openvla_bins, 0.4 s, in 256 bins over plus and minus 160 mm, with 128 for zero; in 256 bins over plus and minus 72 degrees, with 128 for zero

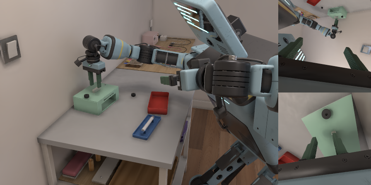R -220 -43 1364, 1 90 43, -81 -24 53, 40. L 123 -42 735, -28 -7 96, -95 14 -27, 110. Base. Camera 683, 0 -90 -43

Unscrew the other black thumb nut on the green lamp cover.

97 138 107 128 153 140 94 128 128 128 128 128 128 255 128 128 128
